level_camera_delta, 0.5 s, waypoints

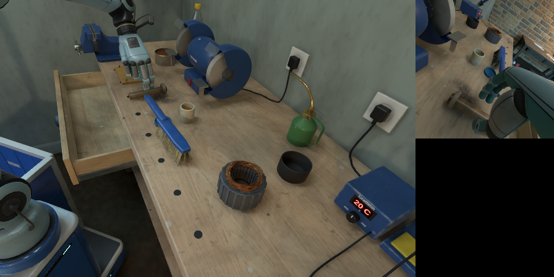R -187 437 813, 7 100 4, 46 0 -89, 43, tips 18 25 148, 28 86 149, 7 87 149, -12 48 78, -25 47 71. Camera 1378, 6 64 76, 100 -9 0

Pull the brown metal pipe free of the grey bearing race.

R501535499500500500500t500500500i500500500m500501500r500500501l500500500
